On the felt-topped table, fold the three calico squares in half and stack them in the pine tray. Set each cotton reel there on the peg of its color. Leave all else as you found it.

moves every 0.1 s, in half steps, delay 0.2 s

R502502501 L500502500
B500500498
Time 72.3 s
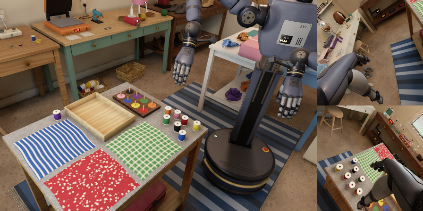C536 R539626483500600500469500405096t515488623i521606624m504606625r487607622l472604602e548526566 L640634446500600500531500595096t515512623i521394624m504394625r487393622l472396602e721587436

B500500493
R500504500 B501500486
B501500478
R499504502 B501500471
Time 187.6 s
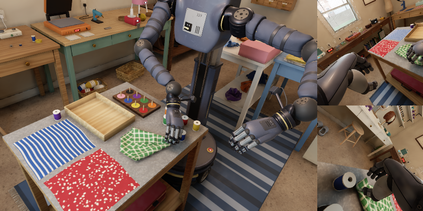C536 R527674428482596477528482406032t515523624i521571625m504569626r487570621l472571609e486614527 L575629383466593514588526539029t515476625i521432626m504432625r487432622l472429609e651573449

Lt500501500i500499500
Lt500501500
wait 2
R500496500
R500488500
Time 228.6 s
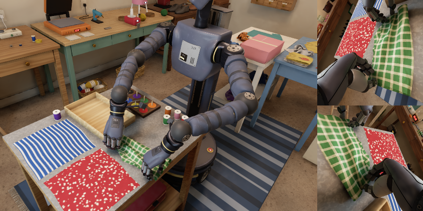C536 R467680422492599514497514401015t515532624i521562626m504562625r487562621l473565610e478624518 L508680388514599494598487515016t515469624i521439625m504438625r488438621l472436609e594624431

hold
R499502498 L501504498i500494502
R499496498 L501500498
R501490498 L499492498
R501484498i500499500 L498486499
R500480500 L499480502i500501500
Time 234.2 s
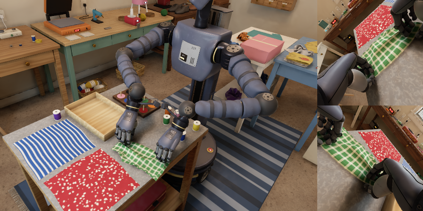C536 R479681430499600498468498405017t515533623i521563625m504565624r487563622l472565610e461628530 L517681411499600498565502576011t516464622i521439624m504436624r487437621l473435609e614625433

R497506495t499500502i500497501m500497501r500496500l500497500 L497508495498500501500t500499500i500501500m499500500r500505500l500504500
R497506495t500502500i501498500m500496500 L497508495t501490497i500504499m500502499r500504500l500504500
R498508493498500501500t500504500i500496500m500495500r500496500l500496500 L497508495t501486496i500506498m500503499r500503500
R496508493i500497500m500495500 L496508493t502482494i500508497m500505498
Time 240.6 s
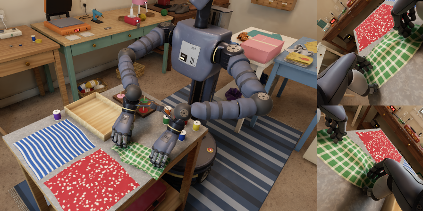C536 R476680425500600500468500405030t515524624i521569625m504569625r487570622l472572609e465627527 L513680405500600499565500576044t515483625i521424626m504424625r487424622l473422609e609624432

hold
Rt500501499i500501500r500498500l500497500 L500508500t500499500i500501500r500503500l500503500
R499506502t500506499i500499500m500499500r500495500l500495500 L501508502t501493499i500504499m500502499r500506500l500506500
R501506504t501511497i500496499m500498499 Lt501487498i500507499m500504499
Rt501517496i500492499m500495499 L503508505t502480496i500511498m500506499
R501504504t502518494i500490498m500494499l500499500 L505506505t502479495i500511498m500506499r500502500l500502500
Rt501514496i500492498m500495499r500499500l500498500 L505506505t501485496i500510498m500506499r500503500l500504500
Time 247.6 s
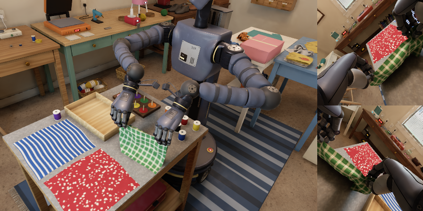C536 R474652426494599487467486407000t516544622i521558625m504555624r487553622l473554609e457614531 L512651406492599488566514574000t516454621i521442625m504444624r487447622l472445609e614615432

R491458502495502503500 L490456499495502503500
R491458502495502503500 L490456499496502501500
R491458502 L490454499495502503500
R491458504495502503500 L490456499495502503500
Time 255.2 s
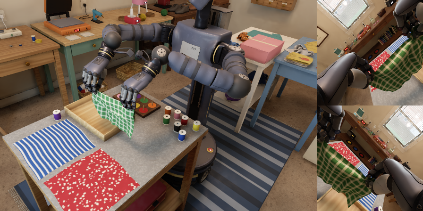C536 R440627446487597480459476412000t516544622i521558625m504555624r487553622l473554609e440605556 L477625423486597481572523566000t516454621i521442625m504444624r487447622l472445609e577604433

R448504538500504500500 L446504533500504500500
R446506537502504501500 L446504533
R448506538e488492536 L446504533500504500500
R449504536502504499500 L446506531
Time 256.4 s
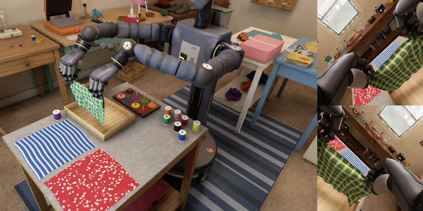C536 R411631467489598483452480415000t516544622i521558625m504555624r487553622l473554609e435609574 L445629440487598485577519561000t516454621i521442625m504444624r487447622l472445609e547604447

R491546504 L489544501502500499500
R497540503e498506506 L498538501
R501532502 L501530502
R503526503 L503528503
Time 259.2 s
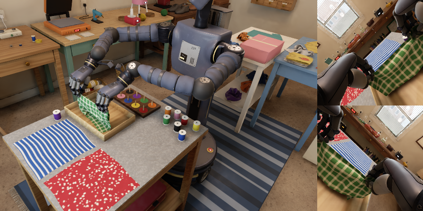C536 R414655477482595476452470417000t516544622i521558625m504555624r487553622l473554609e434621589 L448654450480595477576530557000t516454621i521442625m504444624r487447622l472445609e552618444

R515522521493500504500 L516524519493500504500
R515520521495500505500 L516520519495500505500
R514518516495500505500 L514518518495500503500
R511516513495500503500 L510516515495500503500
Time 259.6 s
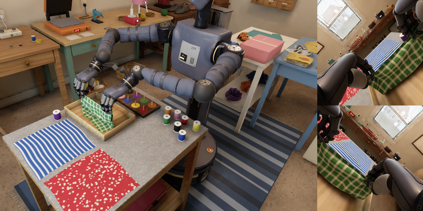C536 R418659481478593471454464419000t516544622i521558625m504555624r487553622l473554609e435625596 L452658454476593472575537556000t516454621i521442625m504444624r487447622l472445609e554621443

R508512510497500503500 L508512510
R504510507 L505510505
L503508503500500500500
hold
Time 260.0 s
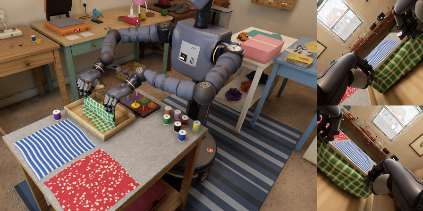C536 R419661483476592468455461420000t516544622i521558625m504555624r487553622l473554609e435627599 L453661457474592470574539555000t516454621i521442625m504444624r487447622l472445609e554622443

hold
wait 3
R498496499 L499496498
R497490497502500499500e496482499 L497488495
R493482494503500497500e494474490 L495480495502500499500
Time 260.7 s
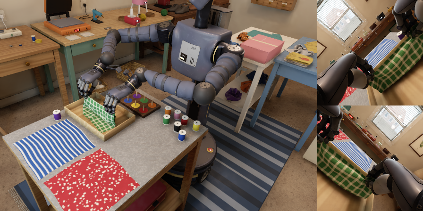C536 R420662484476592469455461420000t516544622i521558625m504555624r487553622l473554609e435627599 L454661457474592470574539555000t516454621i521442625m504444624r487447622l472445609e554623443

R492476492505500497500 L492476492505500495500
R489470489505498495500 L487468486507500496500
R486464484505498495500 L485464486507500496500
R484464481505500495500 L484464483505500495500e486466505
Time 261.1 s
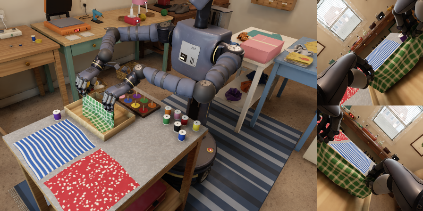C536 R418656482479594471454465418000t516544622i521558625m504555624r487553622l473554609e434622597 L452655455477593473575535556000t516454621i521442625m504444624r487447622l472445609e553620443

R482464481507500496500 L482464483505500495500e491464504
R480466482507500496500 L480466480505498495500
R479464480505500495500 L480466480505498497500
R479468480505500495500 L479466480505500497500
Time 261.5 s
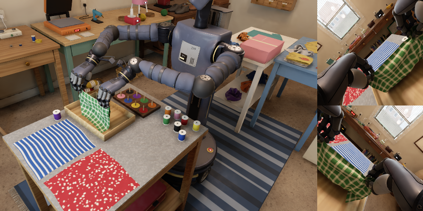C536 R414648478482595476453470417000t516544622i521558625m504555624r487553622l473554609e433617591 L448647451480595477576530558000t516454621i521442625m504444624r487447622l472445609e551614444

R475466477505500497500 L475464477505500495500
R473468476505500497500 L475470477505500495500
R473474476 L473474476
R474484474 L472484474502500499500
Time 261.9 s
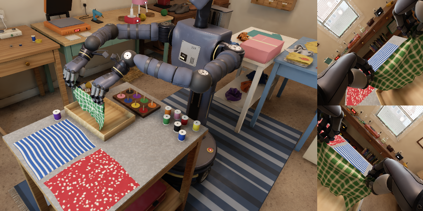C536 R409642474485597479453475416000t516544622i521558625m504555624r487553622l473554609e433614585 L443641448483597480577525559000t516454621i521442625m504444624r487447622l472445609e548611446

R474496474 L474496474
R473504476500502500500 L476504475
R479508480 L479508480
R486508484500500500500 L485508486
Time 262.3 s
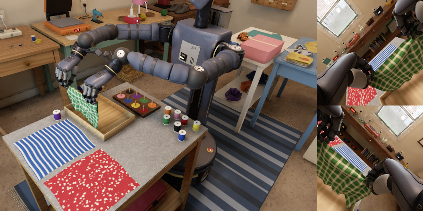C536 R404639469486597480452476415000t516544622i521558625m504555624r487553622l473554609e434613578 L438638442484597482577523559000t516454621i521442625m504444624r487447622l472445609e544609450

R491508489 L491508489
R495506495
L499504498
hold
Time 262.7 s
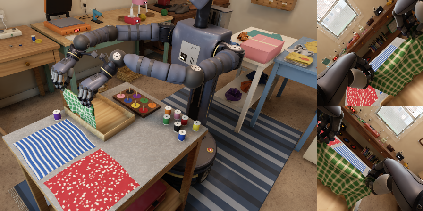C536 R401640466486597481452476416000t516544622i521558625m504555624r487553622l473554609e435613574 L434639439484597482577523559000t516454621i521442625m504444624r487447622l472445609e541609452

hold
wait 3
R499506502 L501506502
R501512504 L501510502
R503518505502500501500 L503516505
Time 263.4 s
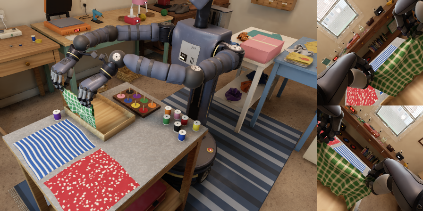C536 R400640466486597480452476416000t516544622i521558625m504555624r487553622l473554609e435613573 L434639439484597482577524559000t516454621i521442625m504444624r487447622l472445609e541609452

R504520507 L504518507e507494496
R507522512 L508520510e508498494
R510522515e497500520 L510518515
R516520519e496494524 L518518519
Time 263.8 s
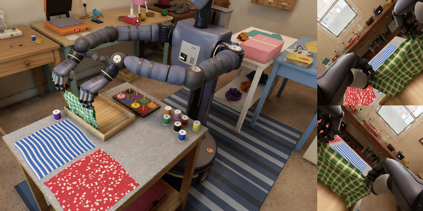C536 R401644467486597481452477415000t516544622i521558625m504555624r487553622l473554609e435614575 L435642440484597482577524559000t516454621i521442625m504444624r487447622l472445609e542610452

R523516523e496498530 L523516521
R529514524 L529518522
R531514525 L531516523
R531516523 L531514523
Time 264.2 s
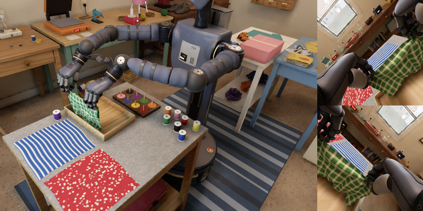C536 R406648472486597481452476415000t516544622i521558625m504555624r487553622l473554609e434616581 L440646445484597482577524559000t516454621i521442625m504444624r487447622l472445609e545612448

R530514520 L530514520
R528512520 L530514520
R530512520 L530514519
R530510520 L530514520
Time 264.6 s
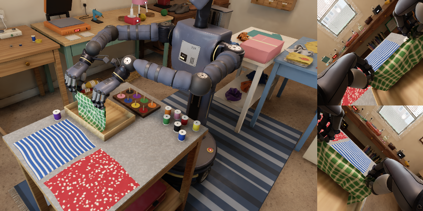C536 R411650476486597481452476416000t516544622i521558625m504555624r487553622l473554609e433617586 L445648449484597482577524559000t516454621i521442625m504444624r487447622l472445609e549614446

R530510519 L530514519
R530510520 L530512520e515496490
R530512520e499496518 L530512520e517494490
R528512520 L528510520
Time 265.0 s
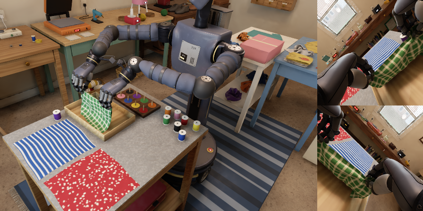C536 R418652480486597481452476416000t516544622i521558625m504555624r487553622l473554609e433618590 L452651453484597482577524559000t516454621i521442625m504444624r487447622l472445609e552616443

R524510517 L526512517
R523510515 L523510515
R517506513 L518508511
R514506510 L512506509
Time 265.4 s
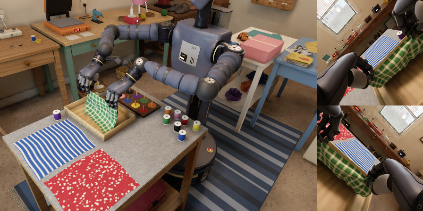C536 R424654484486597481452477415000t516544622i521558625m504555624r487553622l473554609e434619594 L458653457484597482577524559000t516454621i521442625m504444624r487447622l472445609e556616441

R511506507 L511506507
hold
L502504501
R500502500
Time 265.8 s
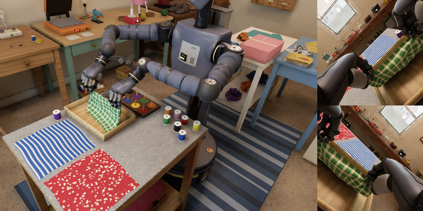C536 R426655486486597481452477415000t516544622i521558625m504555624r487553622l473554609e434619596 L460654459484597482577524559000t516454621i521442625m504444624r487447622l472445609e557617441

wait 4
R499498498 L499498498
R497494497500498500500 L495494497
R493490494500496500500 L493490494
R490486491500496500500 L492486492
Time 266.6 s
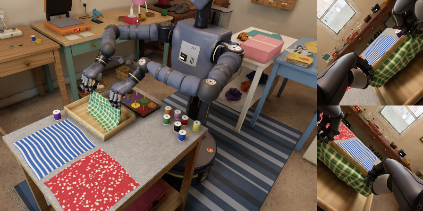C536 R426654486486597481452477415000t516544622i521558625m504555624r487553622l473554609e434619596 L460653459484597482577524559000t516454621i521442625m504444624r487447622l472445609e557617441

R487482488500494500500 L487480488500502500500
R485480488500490500500 L483478485
R483478487498488499500 L483478485
R481476485498488499500 L483478487
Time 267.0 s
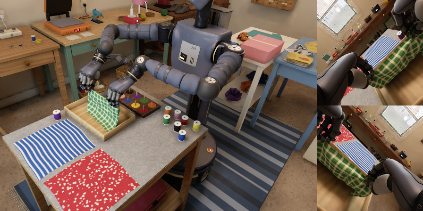C536 R424651484487597481455477414000t516544622i521558625m504555624r487553622l473554609e434618595 L458650457484597482577524559000t516454621i521442625m504444624r487447622l472445609e556616441

R481476485500488500500 L481476485e488474505
R481478485500486500500 L482476483
R479478484500484500500 L482476483
R479474484500484500500e499480481 L481476485
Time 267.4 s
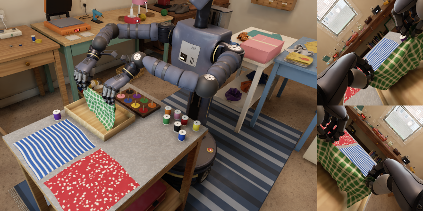C536 R420646481489597479463477410000t516544622i521558625m504555624r487553622l473554609e433616593 L454645454484597482577523559000t516454621i521442625m504444624r487447622l472445609e554612442

R479474484500484500500e499478481 L480474482
R479476484500482500500 L480474482
R478480484500478500500 L480478482
R478482482498478501500 L480482482
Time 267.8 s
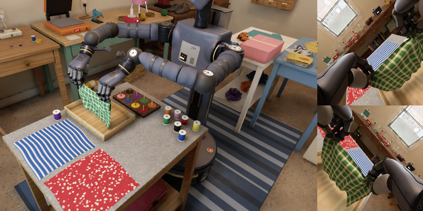C536 R416640477491597478474477406000t516544622i521558625m504555624r487553622l473554609e433613589 L450639450484597482577523559000t516454621i521442625m504444624r487447622l472445609e552609443

R478490482498476501500 L480490480
R478498482500476500500 L480498480
R479502484500476500500 L482504483
R483506485500478500500r500499500 L486506484
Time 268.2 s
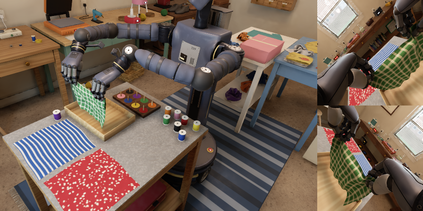C536 R411636473496597476492476403000t516544622i521558625m504555624r487553622l473554609e434613581 L445635446484597482577523559000t516454621i521442625m504444624r487447622l472445609e548607446

R487508488500482500500 L489506487
R489506493501488502500 L492506492
R494504498501494502500
hold
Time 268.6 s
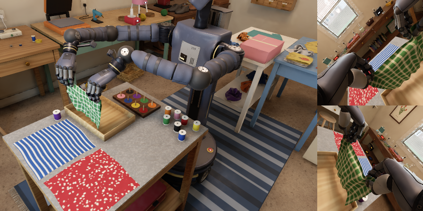C536 R408637470500597476505476403000t516544622i521558625m504554624r487552622l473554609e434614576 L442636443484597482577523559000t516454621i521442625m504444624r487447622l472445609e547608447

hold
R500502500500500500500
R500502500 L501502498
hold
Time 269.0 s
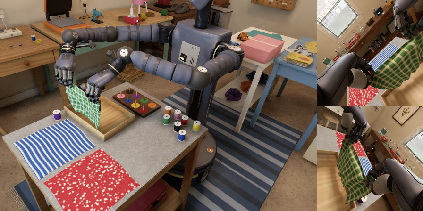C536 R407637470499597477508477403000t516544622i521558625m504554624r487552622l473554609e435614574 L441636443484597482577524559000t516454621i521442625m504444624r487447622l472445609e547608447

hold
hold
hold
hold
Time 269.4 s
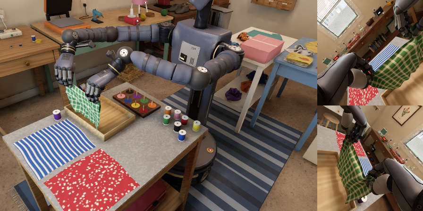C536 R407637470499597477508477403000t516544622i521558625m504554624r487552622l473554609e435615574 L441636443484597482577524559000t516454621i521442625m504444624r487447622l472445609e547608447

hold
hold
hold
hold
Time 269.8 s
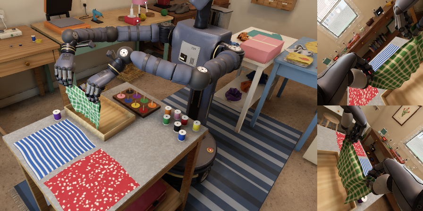C536 R407637470499597477508477403000t516544622i521558625m504554624r487552622l473554609e435615574 L441636443484597482577524559000t516454621i521442625m504444624r487447622l472445609e547608447

R499504498500496500500 L499504498
R495506495498490499500 L495506495
R494508492500484500500 L494508492
R492510492500482500500 L494510490
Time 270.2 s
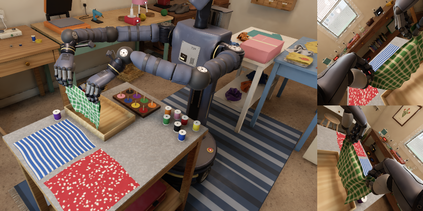C536 R407637469500597476510477403000t516544622i521558625m504554624r487552622l473554609e435615574 L441636442484597482577524559000t516454621i521442625m504444624r487447622l472445609e547608447

R492512492500480500500 L494512490500498500500
R492516492500480500500 L494516490
R493520494500482500500 L496520493
R499522498499486502500 L499524498e500500500
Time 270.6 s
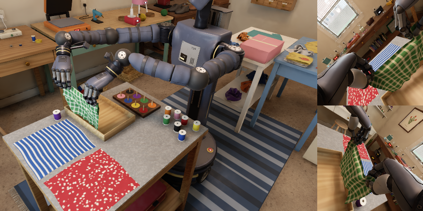C536 R405639467503597476523476406000t516544622i521558625m504554624r487552622l473554609e437615567 L439638440484597482577523559000t516454621i521442625m504444624r487447622l472445609e545609448

R505526503499490502500 L505526505e505502495
R508526510500494500500 L510526509e508504494
R510526515500496500500 L513528514
R514528516 L515528514
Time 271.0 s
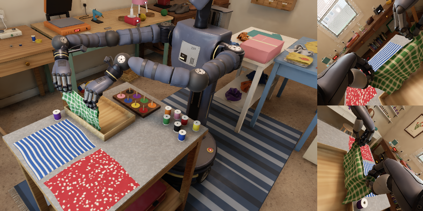C536 R405644468505597476533476409000t516545622i521558625m504554624r487552622l473554609e438617562 L440644441484597482577524559000t516454621i521442625m504444624r487447622l472445609e546611448

R516526519 L516526517
R517522521498500499500 L520524520
R520520524 L523520523499500502500
R524520525496500499500 L525520523497500503500
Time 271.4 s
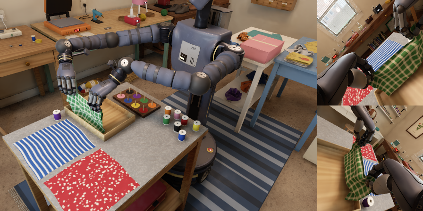C536 R408649471505597477534476409000t516545622i521558625m504554624r487552622l473554609e437621567 L443648444484597482577524559000t516454621i521442625m504444624r487447622l472445609e548614447

R524520525e492508545 L524522525
R522520527497500497500e494506546 L522520525498500501500
R522520525 L523518523498500501500
R520520524498502499500 L521520522498500501500
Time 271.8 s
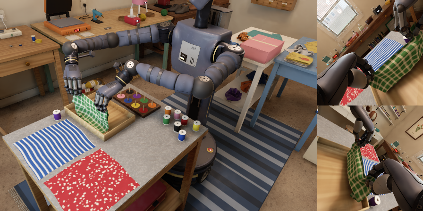C536 R413653476506596474533474409000t516545622i521558625m504554624r487552622l473554609e435625577 L448652449482596480576526559000t516454621i521442625m504444624r487447622l472445609e551616444

R519518522498506499500 L521518520498500501500
R519518522496508499500 L519518522e507500496
R517516521496510499500 L518516519498500501500e505498497
R514514518498510499500 L514514516e505500497
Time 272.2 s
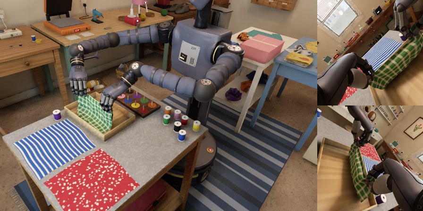C536 R418657481506596472530472409000t516545622i521558625m504554624r487552622l473554609e435627586 L452656454481596479576528558000t516454621i521442625m504445624r487447622l472445609e553619443

R513514514500510500500 L513514514e502502499
R509512511500510500500 L509512511500500500500e502502499
R508508508498506499500 L508508508e502500499
R506506508498504499500 L507506506e502498499
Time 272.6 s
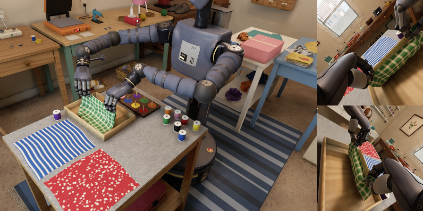C536 R421659484504595470523470407000t516545622i521558625m504554624r487552622l473554609e435628594 L455659457480595478576529558000t516454621i521442625m504444624r487447622l472445609e554620442

Le501492498
hold
hold
hold
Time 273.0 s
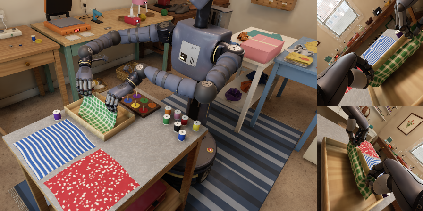C536 R422660485503595469521469407000t516545622i521558625m504554624r487552622l473554609e435628597 L456659458480595477576529558000t516454621i521442625m504444624r487447622l472445609e555621442

hold
R499498498 L499498498
R497492495500502500500 L497494497
R495486495500504500500 L495488495498500501500
R495484495 L496484493
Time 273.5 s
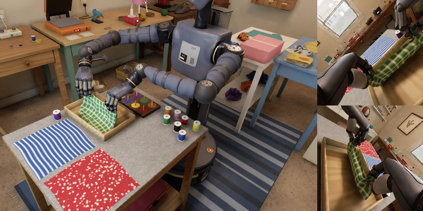C536 R421659485503595469520470407000t516545622i521558625m504554624r487552622l473554609e435628597 L456659458480595477576529558000t516454621i521442625m504444624r487447622l472445609e555620442

R494480490500504500500 L494478490
R493476488500506500500 L491476489
R492472485500506500500 L489472487
R490468483500506500500 L490470485
